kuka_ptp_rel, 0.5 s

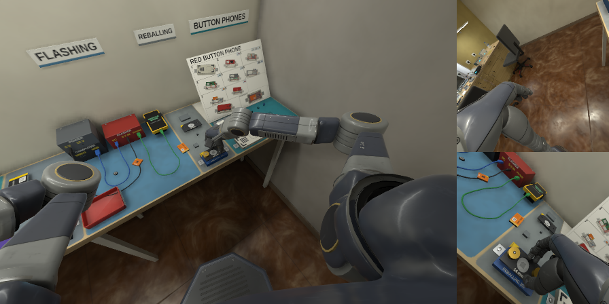R joints 43 77 -99 93 55 -50 36, 548 -120 45, -1 0 -100, 91 41 -1, 29, tips 14 24 125, 24 68 125, 6 68 125, -10 40 66, -22 39 60. L joints 9 74 48 129 -106 -96 3, 114 464 252, 2 1 -100, 77 -64 1, 96, tips 15 12 123, 21 -106 124, 4 -106 125, -13 -107 122, -28 -104 102. Torso joints 556. Base. Head -19 52. Camera 105 -25 591, 59 -20 -79, -32 -95 0

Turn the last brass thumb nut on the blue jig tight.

R: PTP_REL {A1 4.11, A2 2.12, A3 -0.80, A4 -4.70, A5 8.39, A6 4.56, A7 -10.39}
R: GRIP(27.6)
R: SET_thumb({thumb_x -1.2, thumb_y -0.4, thumb_z 0.0})
R: SET_middle({middle_x -0.3, middle_y -1.4, middle_z -0.7})
L: PTP_REL {A1 0.00, A2 0.03, A3 -0.03, A4 -0.08, A5 -0.04, A6 -0.02, A7 0.04}
SET_base({forward 0.0, left 0.2, turn_left 0.05})
